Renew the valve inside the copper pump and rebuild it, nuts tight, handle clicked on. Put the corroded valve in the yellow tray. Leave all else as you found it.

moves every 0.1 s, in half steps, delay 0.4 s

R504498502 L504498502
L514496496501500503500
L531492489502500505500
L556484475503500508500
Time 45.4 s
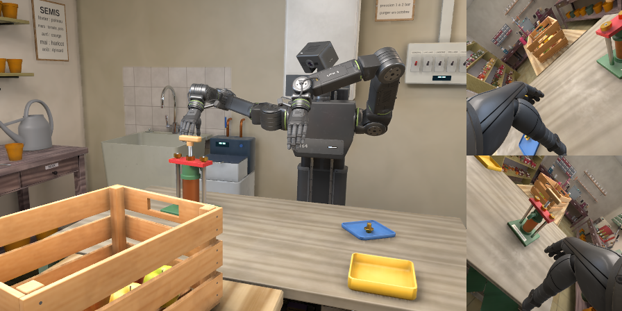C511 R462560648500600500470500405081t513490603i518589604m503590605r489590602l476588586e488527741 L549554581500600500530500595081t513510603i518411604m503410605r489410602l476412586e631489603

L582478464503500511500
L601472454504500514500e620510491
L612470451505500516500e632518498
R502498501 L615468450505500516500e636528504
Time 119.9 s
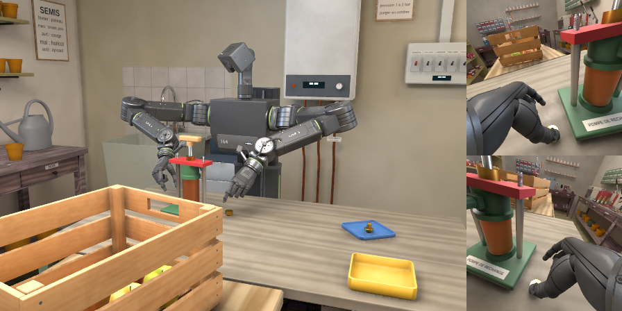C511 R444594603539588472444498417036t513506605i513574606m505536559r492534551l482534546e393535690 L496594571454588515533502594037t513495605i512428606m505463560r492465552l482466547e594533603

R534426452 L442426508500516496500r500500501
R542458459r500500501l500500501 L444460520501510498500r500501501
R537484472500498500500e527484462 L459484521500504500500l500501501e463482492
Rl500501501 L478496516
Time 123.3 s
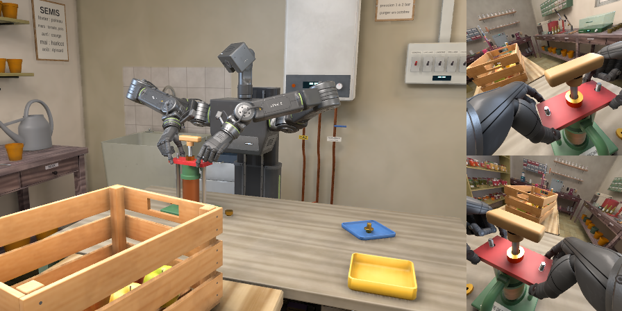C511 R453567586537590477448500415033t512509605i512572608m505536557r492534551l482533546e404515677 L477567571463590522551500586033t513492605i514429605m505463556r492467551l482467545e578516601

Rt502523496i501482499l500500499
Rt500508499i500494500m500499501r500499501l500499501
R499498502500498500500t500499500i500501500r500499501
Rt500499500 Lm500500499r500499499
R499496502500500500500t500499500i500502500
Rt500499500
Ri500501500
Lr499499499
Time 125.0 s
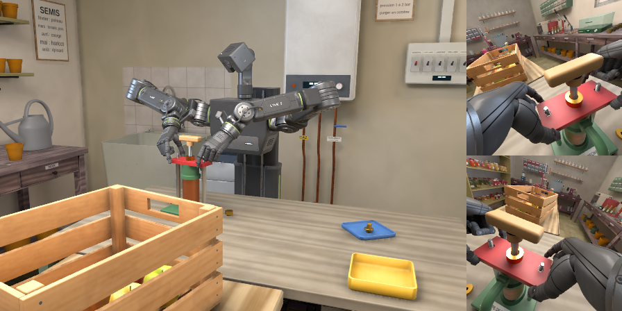C511 R453567586537590478448500414040t512506605i512580606m505536562r492533555l482533549e404515677 L477567571463590522551500586034t513493605i513430605m505463552r491464547l482465543e578516601

Rt503531493i502473497m500500497r500500498l501501498
Rt503531493i502473496r500500498l501500498
Rm500500497r500500498
R500496500m500500497r500500498l500500498 L500496500
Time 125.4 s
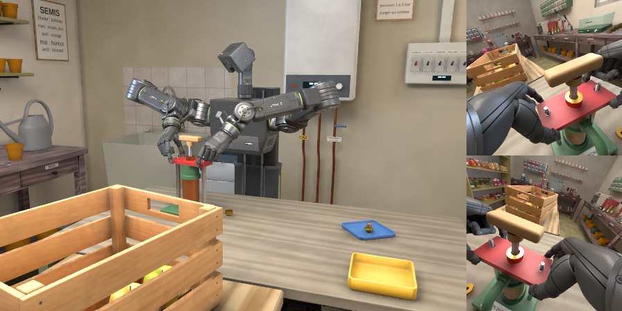C511 R453567586537590478448500414033t512509605i513573607m505537560r492534553l482533548e404515677 L477567571463590522551500586034t513493605i512430605m505463552r491464547l482465543e578516601

R500480500r500500498l500500498 L500482500
R500460500 L501462503
R500430500m500500498r500501498l500501498 L501432503e502476510
R499406502 L501406503e500468513
R498388504 L501386503e496464516
R498376504e519454515 L501376503e494464515
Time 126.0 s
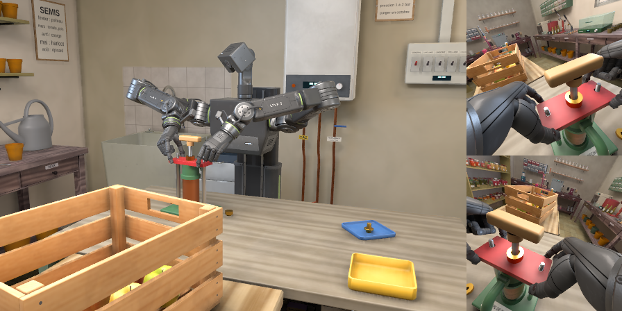C511 R453567586537590478448501414033t512509605i513572607m505537556r492533550l482533545e405515677 L477567571463590522551500586034t512493605i512430605m505463552r491464547l482465543e578516601

R500366504m500501499r499501499l500501499e521452511 L502370505e490464515
R498368499e525458504 L500372500e482464513
R485388476e527474487 L487392477e459472505
R466416448499498502500e531492467 L468416449
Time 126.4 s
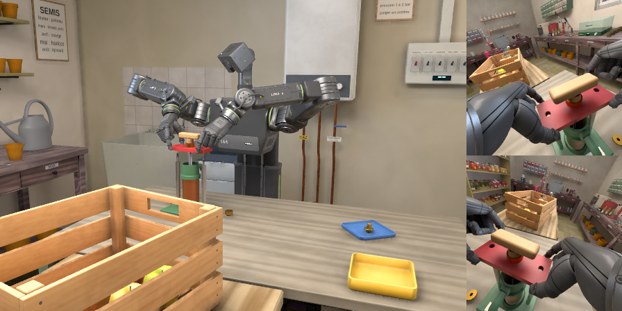C511 R453553586537590478448501414032t512510605i513573607m506537554r492534548l482534543e406510679 L477554571463590522551500586034t513493605i512430605m505463552r491464547l482465543e578511603

R448450418e534512444 L451450422500498500500
R437478401498496499500e538526432 L441478406500496500500
R434502397 L438502399
R437518401497498501500 L439520405497496501500
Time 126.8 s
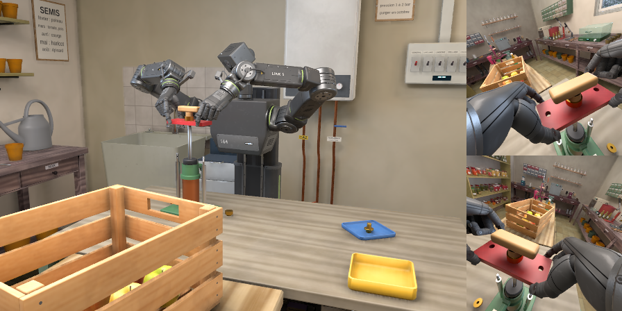C511 R452532585537590478448500414033t512510605i513573607m505538553r491535547l482535543e410502680 L476532570463590522551500586034t513493605i512430605m505463552r491464547l482465543e575505606

R447546420496498503500 L451550422497496501500
R461578441 L465580443
R479604466497500501500 L481606467
R491616486e481552490 L493618487e503552481
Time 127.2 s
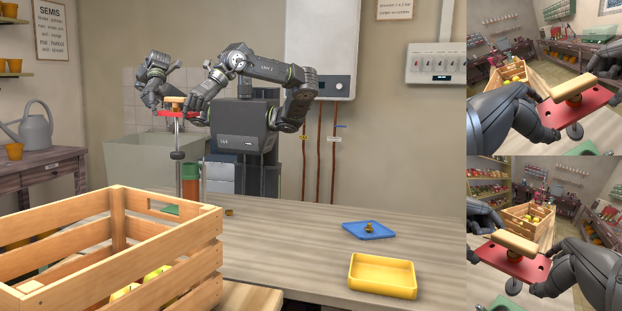C511 R442526568538590480451501413033t512510605i513573607m505538553r491535547l482535542e416506669 L467526554463590523550499586034t513493605i512430605m505463552r491464547l482465543e558505603

R498620499e475548500 L500622500499498502500t500468493e517548480
R502620505e477548501 L503624506e517548482
R501620507e481552497 L503622506e511552483
R500616504e488552493 L504618505e503552486
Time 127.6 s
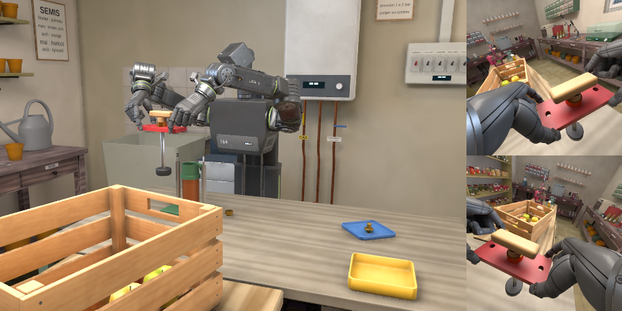C511 R435538556538590480452501412033t512510605i513573607m505538553r491535547l482535542e420515660 L459538542462590522549500587034t513493605i512430605m505463552r491464547l482465543e545514600

R500598504e493546492 L503602504e498548487
R502580505e497540492 L504584505e497544489
R502568505e500534491 L503570506e493540492
R502568505e503536490 L503570506e491536495
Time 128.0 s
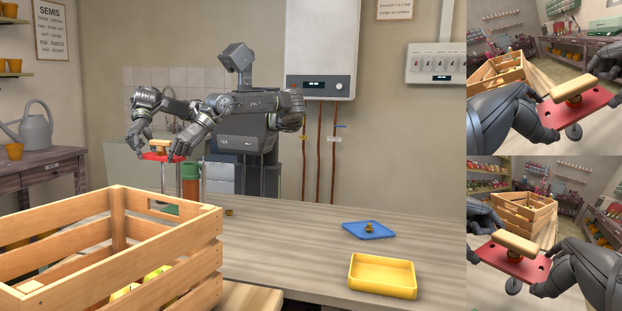C511 R434562556538590479452500413033t512510605i513573607m505538553r491535547l482535542e415525661 L459563542462590521548500588034t512493605i512430605m505463552r491464547l482465543e550524597

R500582504e505544487 L503584506
R500600504e507552488 L503600504
R500608504 L503610504
R500602504 L503604504
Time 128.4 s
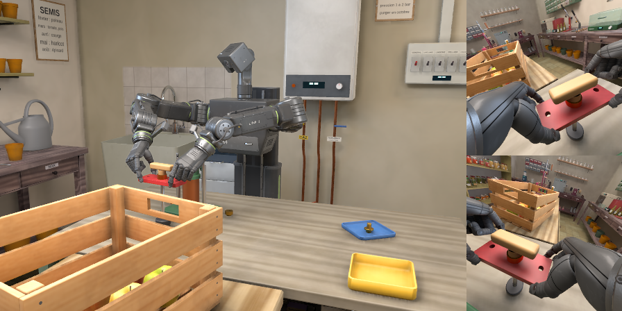C511 R434576555538590479452500413033t512510605i513573607m505538553r491535547l482535542e414530660 L459577542461590521548500588034t512493605i512430605m505463552r491464547l482465543e550529596

R500578504 L503580504
R500552504 L503554506
R502526505 L503528506
hold
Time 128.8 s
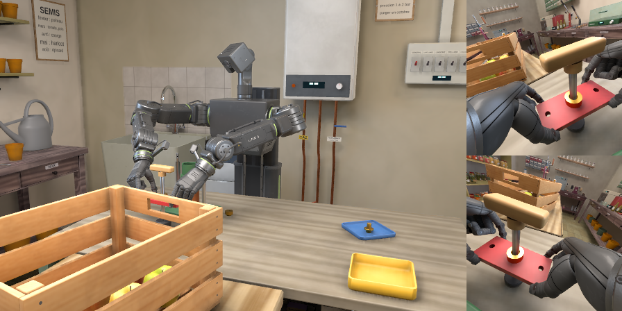C511 R434595555538590479452500412033t512510605i513573607m505538553r491535547l482535542e415540658 L459596542462590521548500588034t512493605i512430605m505463552r491464547l482465543e548539595

hold
hold
hold
R501496503t504530493r500501500 L501496503
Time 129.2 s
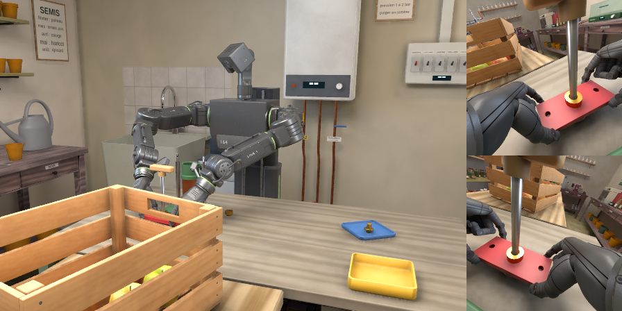C511 R434605555538590479452500412033t512510605i513573607m505538553r491535547l482535542e416544657 L459605542461590521548500588034t512493605i512430605m505463552r491464547l482465543e547544595

hold
hold
hold
R501500503t502519497i500483499 L502500505t500480498i502521497
Rt500503500i500497500 Lt500497500i500504500
